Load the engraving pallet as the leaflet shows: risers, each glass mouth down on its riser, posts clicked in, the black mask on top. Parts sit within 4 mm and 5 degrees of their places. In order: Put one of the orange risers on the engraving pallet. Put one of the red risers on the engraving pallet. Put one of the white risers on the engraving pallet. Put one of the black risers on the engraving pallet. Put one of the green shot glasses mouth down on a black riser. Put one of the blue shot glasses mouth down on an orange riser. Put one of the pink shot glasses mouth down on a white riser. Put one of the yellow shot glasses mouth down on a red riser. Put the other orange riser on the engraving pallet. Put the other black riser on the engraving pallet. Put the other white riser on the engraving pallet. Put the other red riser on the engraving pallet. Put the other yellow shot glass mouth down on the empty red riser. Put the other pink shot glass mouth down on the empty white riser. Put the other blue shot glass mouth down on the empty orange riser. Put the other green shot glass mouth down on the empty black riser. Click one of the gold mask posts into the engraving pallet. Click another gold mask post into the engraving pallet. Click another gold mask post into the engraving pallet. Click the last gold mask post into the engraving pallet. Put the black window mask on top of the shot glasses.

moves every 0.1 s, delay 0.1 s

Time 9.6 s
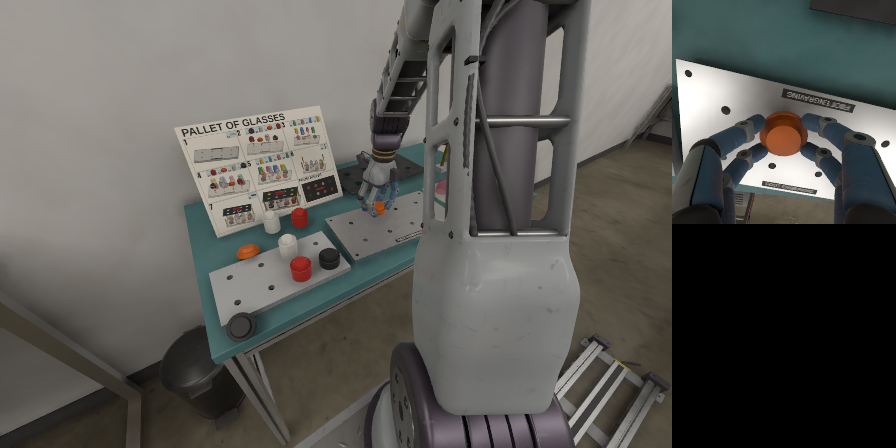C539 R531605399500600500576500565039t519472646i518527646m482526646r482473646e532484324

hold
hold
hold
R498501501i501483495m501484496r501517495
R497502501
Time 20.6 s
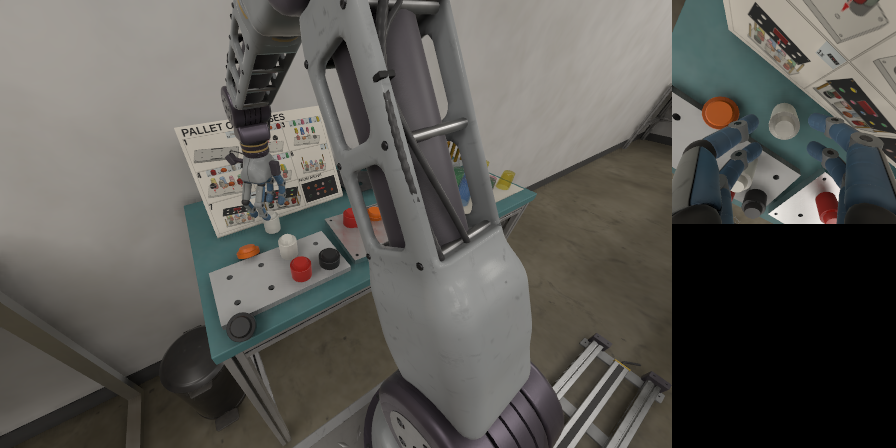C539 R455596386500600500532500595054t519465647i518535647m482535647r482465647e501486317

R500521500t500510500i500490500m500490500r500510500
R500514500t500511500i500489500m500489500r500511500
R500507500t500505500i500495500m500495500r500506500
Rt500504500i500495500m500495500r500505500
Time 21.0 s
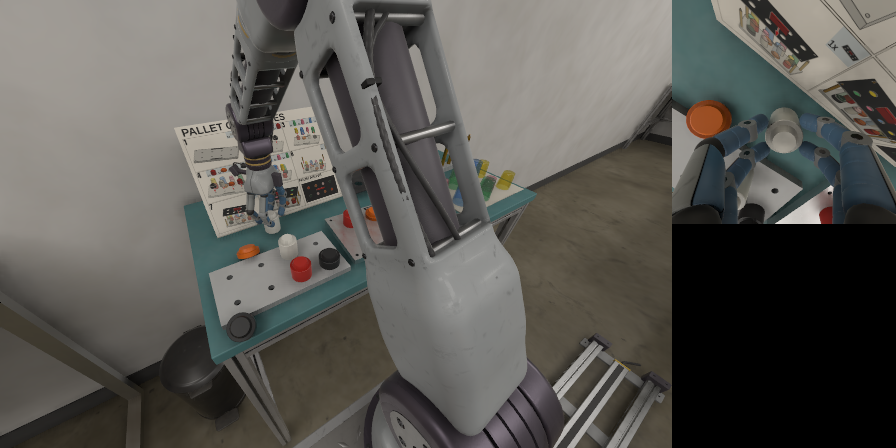C539 R456603386500600500532500595031t519477647i518524647m482524647r482476647e499488320

Rt500509498i500488497m500488497r500513496
Rt500518493i500475490m500475490r500525489
R500499500t500520491i500472487m500472487r500529486
R500493500t500514494i500479491m500479491r500521491
R501486501t499511496i500483494m500483494r500517494
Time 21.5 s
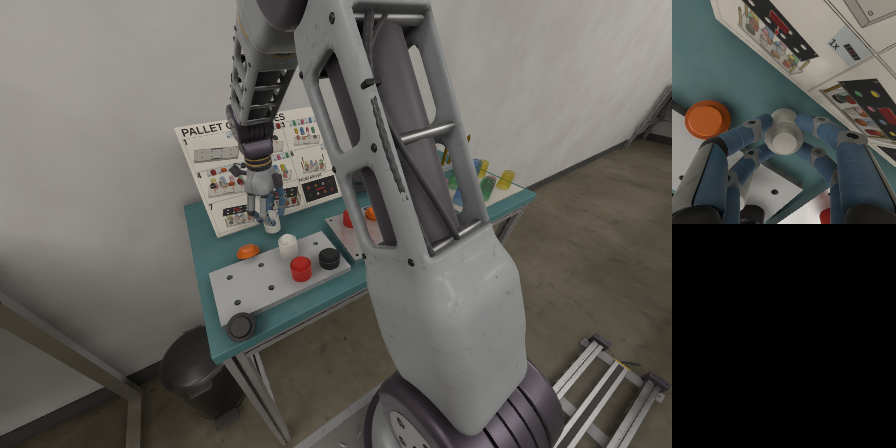C539 R456603385500600500532500595023t519481646i518520646m482520646r482481646e499488320

R505474504t499510497i500484495m500485495r500515495
R512466508t499509497i500485495
R525470515i500486495m500486495r500514495
R537480522t499509497i500487496m500487496r500513496
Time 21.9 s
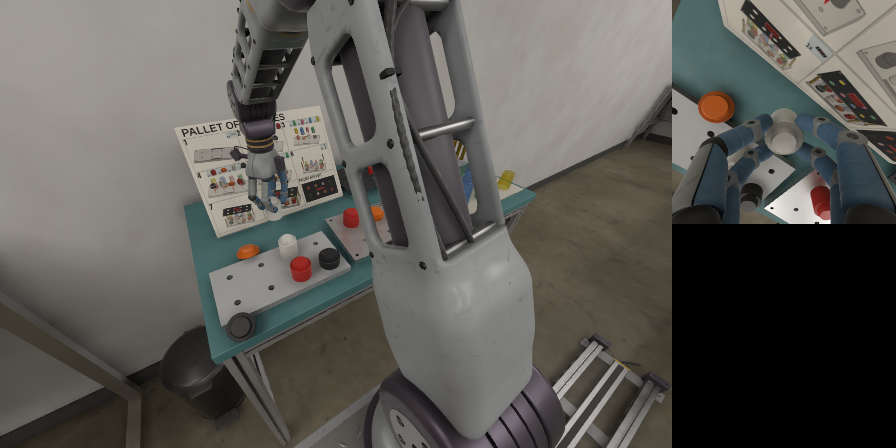C539 R459591388500600500532500595024t519480646i518521646m482520646r482480646e503485317

R545490524t499508497i500488496m500488496r500512496
R547495523m500489496
R548500521t500507497i500489496r500511496
R549502520
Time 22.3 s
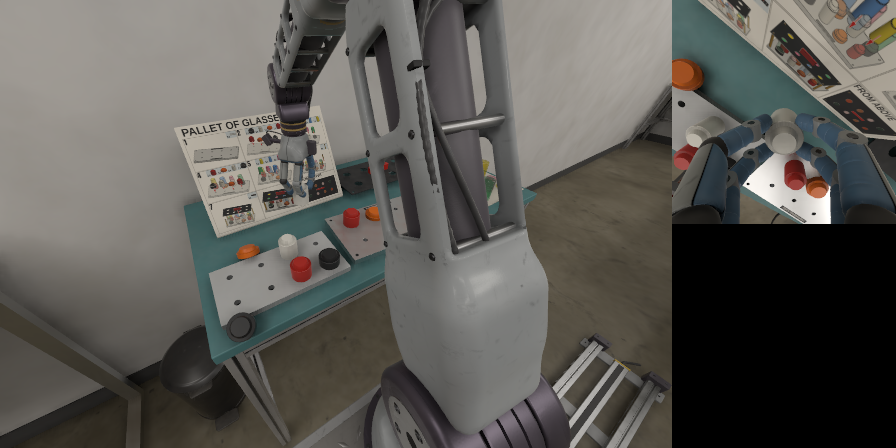C539 R479587398500600500532500595025t519480646i518521646m482521646r482480646e511484319

R550503518t500509497i500487496m500487496r500513496
R551502515t499512496i500483494m500483494r500518494
R552502512t499514495i500480492m500481492r500520492
R552503510t499513495
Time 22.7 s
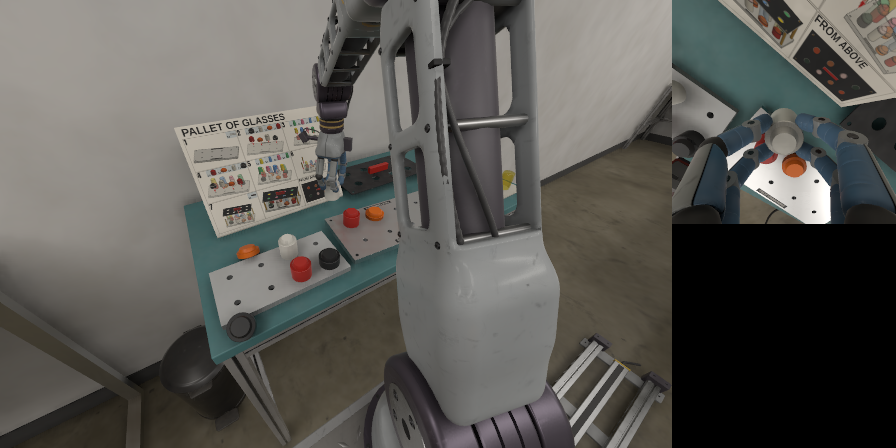C539 R501589405500600500532500595024t519480646i518521646m482520646r482481646e520484323

R552503508i500482493m500482493r500518493
R552503506t500512496m500483494
R552503503
R552504501
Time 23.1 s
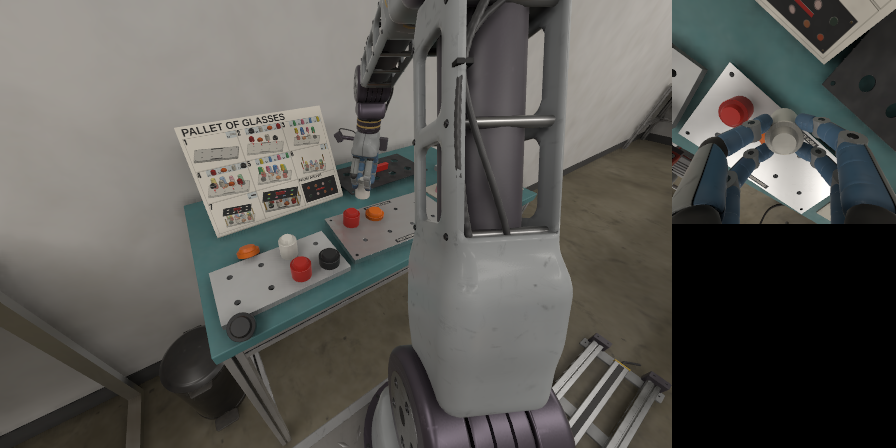C539 R524590409499600500532500595024t519481646i518520646m482520646r482481646e528484324

R552506499t499511496i500483494m500484494r500517494
R549508498i500484494r500516494
R534511498m500485495
R518513498t499510497i500485495r500515495
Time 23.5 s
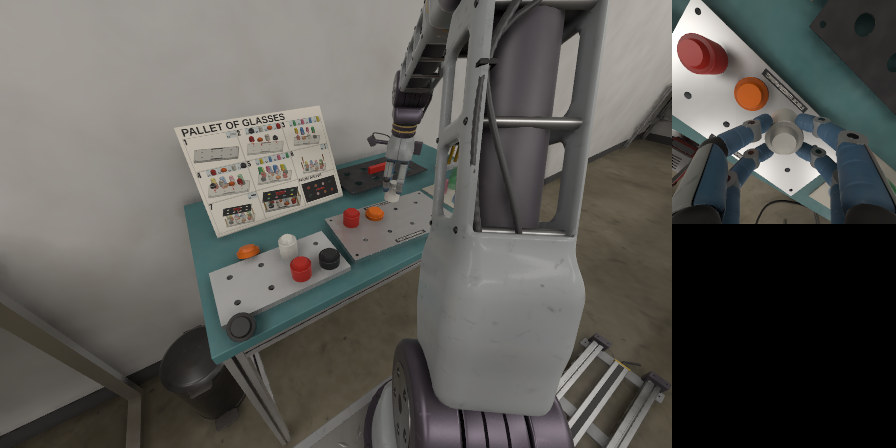C539 R545593408499600500532500595024t519481646i518520646m482520646r482481646e537485325

R507510499
R502505500t499510496
R500503500i500486495m500486495r500514495
Rt500509497i500487496m500487496
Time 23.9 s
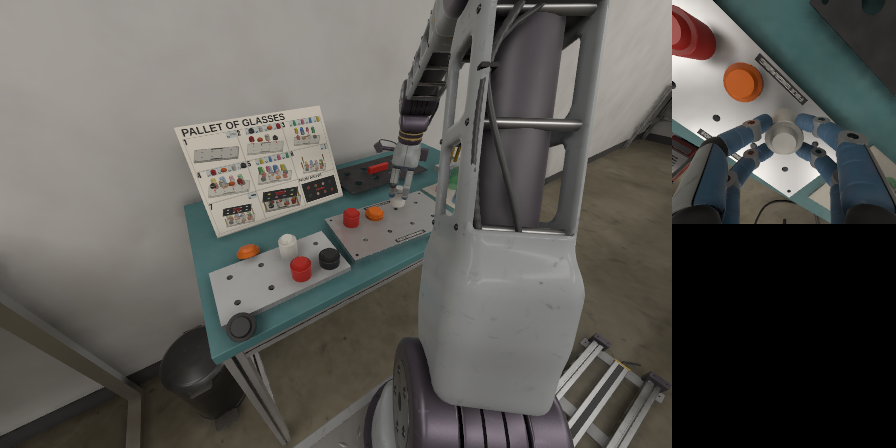C539 R548597408500600500532500595024t519480646i518520646m482520646r482480646e539486327

Ri500486495
Rt499510497i500485495m500485495r500515495
hold
Rt499510496m500486495
R499501500t500509497i500487496m500487496r500513496
R499505500m500488496
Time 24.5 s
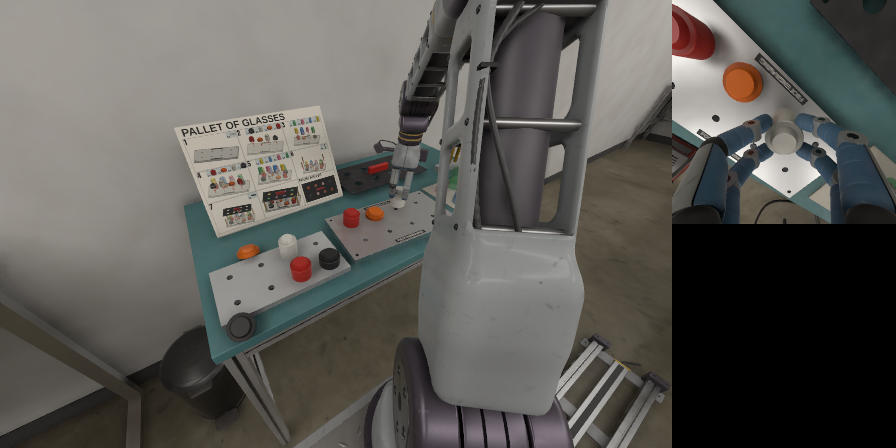C539 R548597408500600500532500595024t519480646i518521646m482520646r482480646e539486327

R499510499
R499511499t499508497i500488496r500512496
R499509500
R500505500
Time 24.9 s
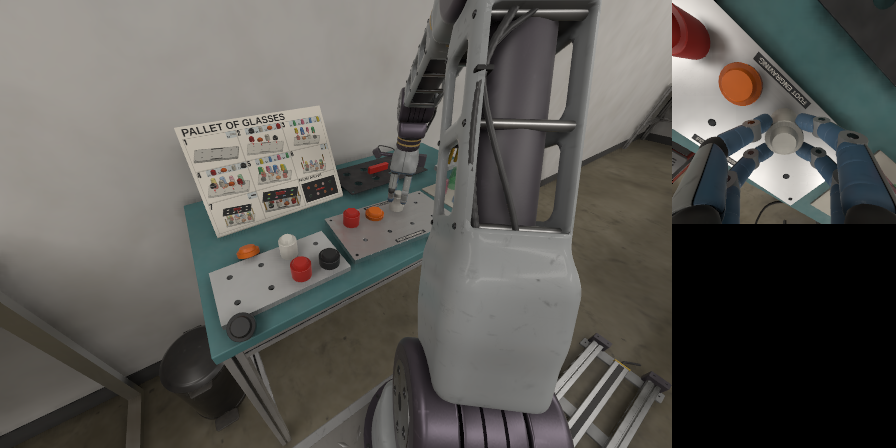C539 R548601408500600500532500595025t519480646i518521646m482520646r482480646e539487328

hold
R500501500t500510496i501486495m501486495r501514495
Ri501485495
Rt500508497i500489496m500489496r500511496
Rt500502499i500496499m500496499r500504499
R500500500t500499500i500501500m500501500r500499500
hold
R500499500t499499500i500501500m500501500r500499500
R500497500m500501500r500499500
R500492500t500497500i500503500m500503500r500497500
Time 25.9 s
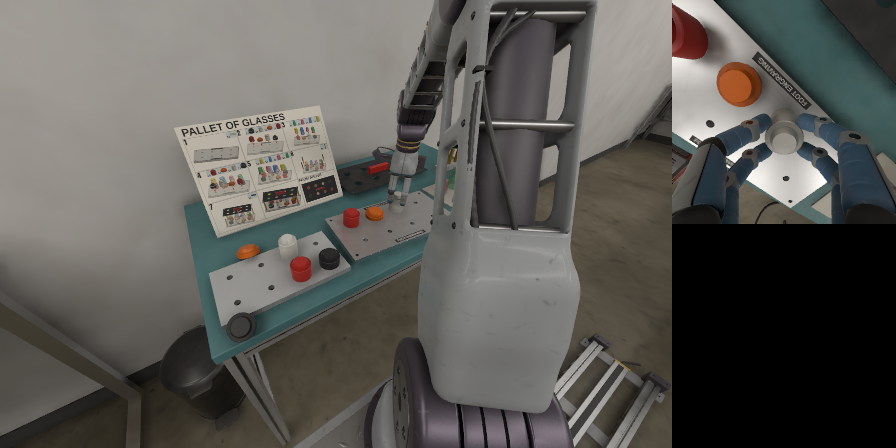C539 R548602408500600500532500595028t519479646i518523646m482522646r482478647e539487329

R498477498500499500500t500493500i500507500m500507500r500492500
R493466492500497500500t500490500i500510500m500510500r500490500
R481473479500494500500t500489500i500511500m500511500r500489500
R469489467500491500500t500489500i500511500m500511500r500489500
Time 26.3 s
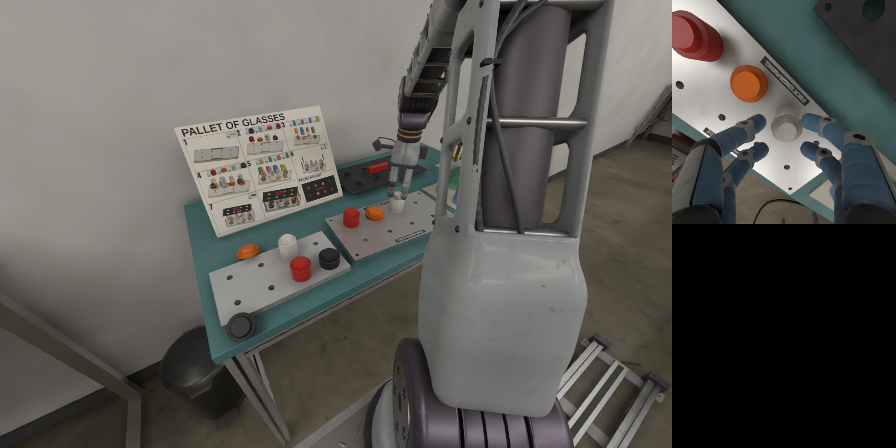C539 R546593406500600500530500595042t519471646i518529646m482529646r482471647e538484324

R463498462500490500500
R463502461499489500500
R463504460499489500500
R463504460500489500500
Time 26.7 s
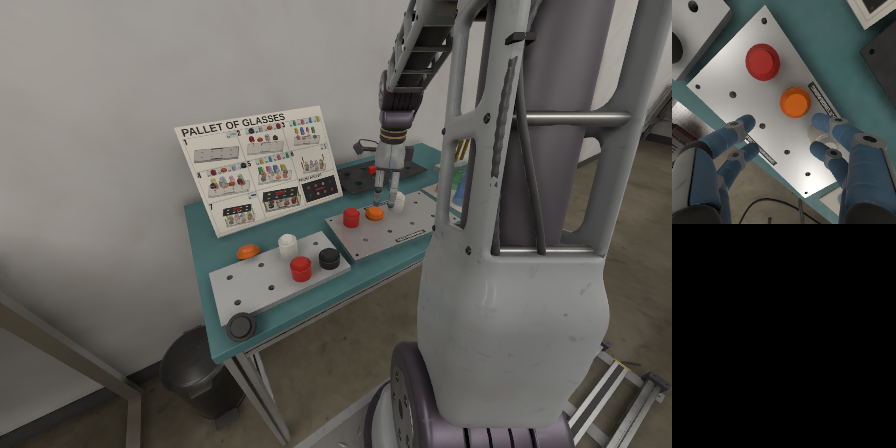C539 R532590391500600500516500599063t519461646i518539646m482539646r482461647e533477310

R463503460500489501500
R464503461499489501500
R464503461499489500500
R463504461500489500500
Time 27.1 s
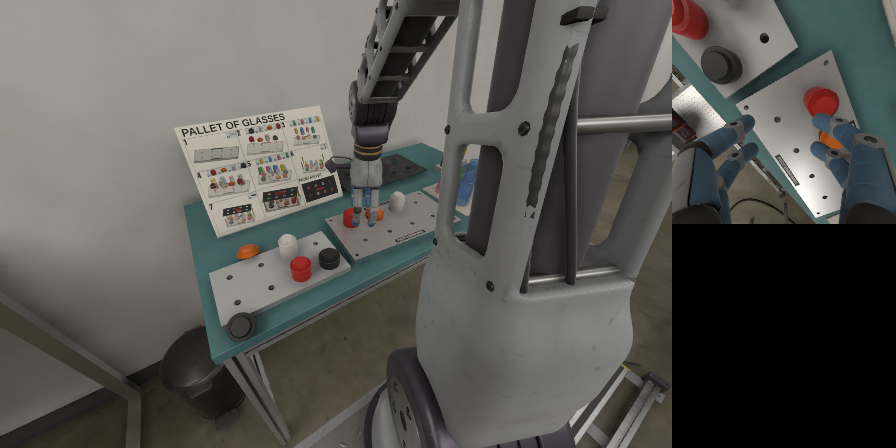C539 R516592373500600500499500600063t519460646i518540646m482539646r482461647e528473298

R463505460500490501500
R466507463499490501500
R476512474499493501500
R487515487499497501500
